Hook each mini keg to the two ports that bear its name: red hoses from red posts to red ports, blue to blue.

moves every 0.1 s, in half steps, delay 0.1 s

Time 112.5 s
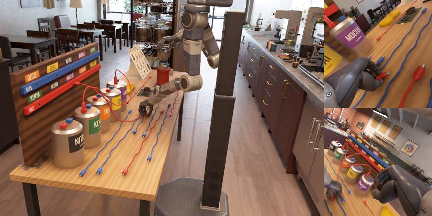C522 R505583712459588476416453472027t515526624i521567625m504568625r488568621l472570609e590587684 L483678666502599516579508439015t515464625i521434626m504435625r488436622l472444609e540596582

Lt503474488i499517495m501507498r500504499
Lt503473487i499517494m501508497r500504499
L507510493m501508498
Lt503475488
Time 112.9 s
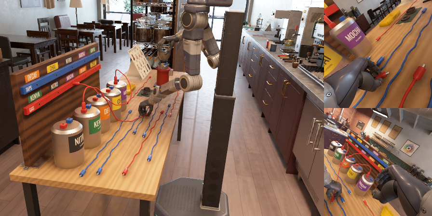C522 R505583712459588476416453472027t515526624i521567625m504568625r488568621l472570609e590587684 L483678666502599516579508439010t515461623i521435626m504436624r488437622l472439609e540596582

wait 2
L500500498500500500500
hold
L502500500
hold
L500500498500500500500
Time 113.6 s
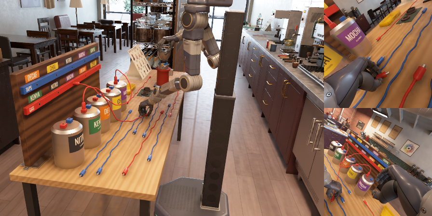C522 R505583712459588476416453472027t515526624i521567625m504568625r488568621l472570609e590587684 L483678666502599516579508439010t515461623i521435626m504436625r488438622l472439609e540596582

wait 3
Lt503476488r500503499
Lt502484493i499513496m500505498r500502499l500498500
Lt500500499i500505498m500501499r500499500l500496500
Lt500509501i500501499m500499500r500497500l501494500
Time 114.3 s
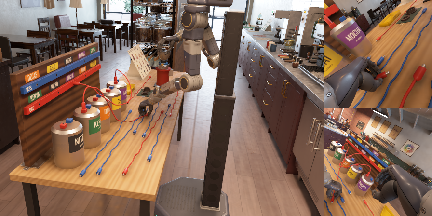C522 R505583712459588476416453472027t515526624i521567625m504568625r488568621l472570609e590587684 L483678666502599516579508439011t516461623i521435626m504436625r488438621l472439609e540596582

Lt500510501i500500499m500499501r500496500
Lt500509501i500499500r500498500
L502500500t500504501m499498502l500499500
L502504500500500498500t500501500m499498501
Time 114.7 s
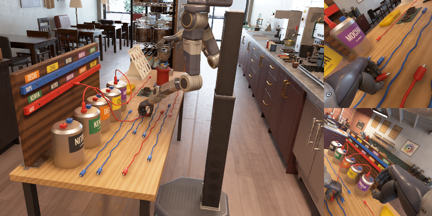C522 R505583712459588476416453472027t515526624i521567625m504568625r488568621l472570609e590587684 L483678666502599516579508439020t515471624i521436625m504436625r488435621l473433609e540596582

L500508500500500496500t500499500
Lm500497501
L502508498t500499500
Lt500499500m500497502l500501500
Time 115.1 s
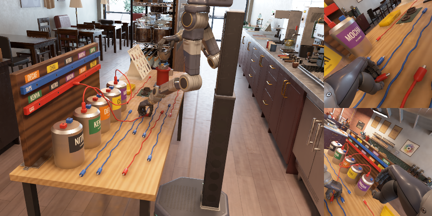C522 R505583712459588476416453472027t515526624i521567625m504568625r488568621l472570609e590587684 L483678666503599516579508439021t515472624i521435625m504438624r488435621l473433609e539596582

Lt500495500i500504501m500502502r500504500l500505500
Lt500495500i500504500m500502501
Lt500495500i500505500m500503501r500505500l500505500
L506508495498500498500t499500500i500506500m500499501r500505500l500505500
Lt500493498i499504499m500501500r500505500l500505500
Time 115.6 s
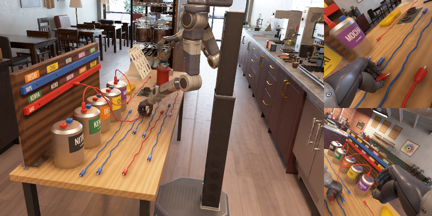C522 R505583712459588476416453472027t515526624i521567625m504568625r488568621l472570609e590587684 L482678667503599516579508439015t515468625i521438626m504440625r488439621l473438609e539596582

Lt501481494i499510497m500504499r500505500l500504500
Lt503470488i499515494m501507497
Lt504470487i499516493m501508497r501505498
Ll500501500
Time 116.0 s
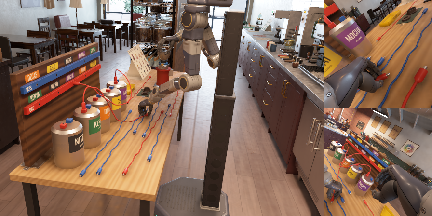C522 R505583712459588476416453472027t515526624i521567625m504568625r488568621l472570609e590587684 L482678667503599516579508439012t515466624i521440626m504440625r487442622l472443609e539596582

Li499517493
hold
Lt503472488
hold
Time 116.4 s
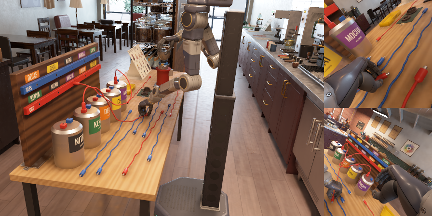C522 R505583712459588476416453472027t515526624i521567625m504568625r488568621l472570609e590587684 L482678667503599516579508439010t516465624i521439626m504440625r488442622l472444609e539596582

L506500495
L506484495
L497462490
L486442481
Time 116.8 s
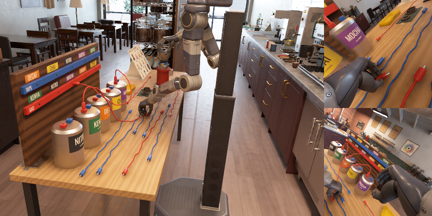C522 R505583712459588476416453472027t515526624i521567625m504568625r488568621l472570609e590587684 L483677666504599515579507439010t516465624i521439626m504440625r488443621l472444609e540596582

L481434468502494500500
L480432458506486497500
L477436446508478495500
L476442438510472495500
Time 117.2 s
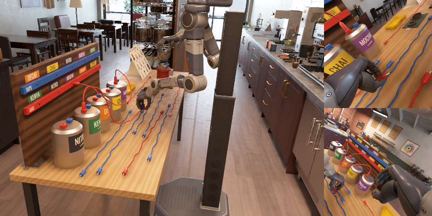C522 R505583712459588476416453472027t515526624i521567625m504568625r488568621l472570609e590587684 L480665661503599517581507442010t516465624i521439626m504440625r488443621l472444609e546595576

L478448436512468495500
L478452438512468495500
L480456440511468493500
L480456440511466493500
